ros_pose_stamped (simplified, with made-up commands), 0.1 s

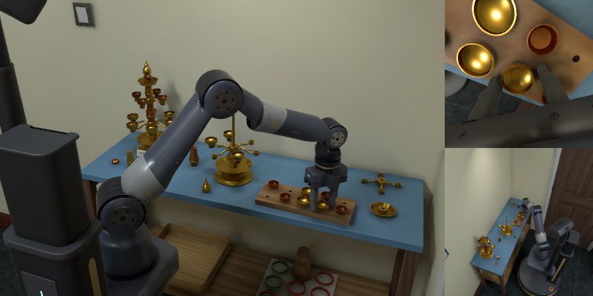R 398 -446 36, 0 0 -100, 67 -74 0, 50. Base. Camera -704 -574 774, 83 33 -46, 36 -93 -1
pose: {position: {x: 0.3982, y: -0.4462, z: 0.0359}, orientation: {x: -0.933, y: -0.361, z: 0.001, w: 0.000}}
gripper: {position: 0.0505}
base: {forward: 0.0000, left: 0.0000, turn_left: 0.000}

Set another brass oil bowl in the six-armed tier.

pose: {position: {x: 0.3986, y: -0.4467, z: 0.0362}, orientation: {x: -0.933, y: -0.361, z: 0.001, w: 0.000}}
gripper: {position: 0.0105}
base: {forward: 0.0000, left: 0.0001, turn_left: 0.000}
